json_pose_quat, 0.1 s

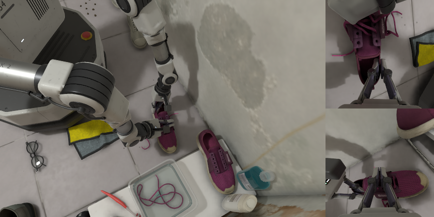R 626 -53 115, 55 63 -55, 47 -78 -41, 3. L 539 6 64, -10 -35 -93, -85 -45 26, 4. Camera 648 -360 947, -8 40 -91, 95 32 5
{"right": {"position": [0.626, -0.053, 0.115], "rotation": [0.299, -0.869, -0.146, -0.366], "gripper": 0.003}, "left": {"position": [0.539, 0.006, 0.064], "rotation": [0.181, 0.852, -0.490, 0.044], "gripper": 0.004}}

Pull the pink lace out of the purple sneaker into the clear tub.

{"right": {"position": [0.626, -0.053, 0.116], "rotation": [0.300, -0.868, -0.142, -0.369], "gripper": 0.018}, "left": {"position": [0.538, 0.006, 0.064], "rotation": [0.181, 0.850, -0.492, 0.042], "gripper": 0.000}}
